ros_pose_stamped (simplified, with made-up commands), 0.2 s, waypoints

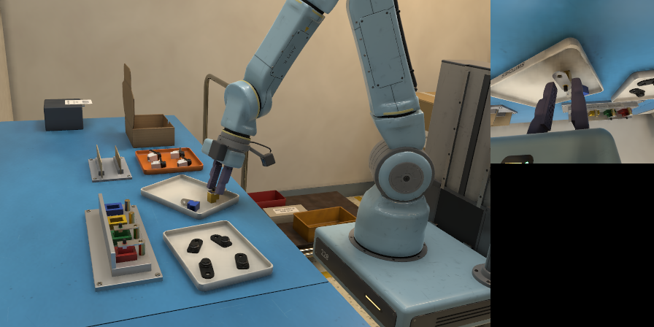R 411 -130 38, 32 9 -94, -25 97 0, 22. Camera 701 733 419, -35 -87 -34, -93 35 5
pose: {position: {x: 0.4111, y: -0.1303, z: 0.0379}, orientation: {x: -0.127, y: 0.978, z: 0.022, w: 0.164}}
gripper: {position: 0.0220}

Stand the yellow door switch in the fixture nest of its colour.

pose: {position: {x: 0.4130, y: -0.1302, z: 0.0315}, orientation: {x: -0.126, y: 0.978, z: 0.022, w: 0.165}}
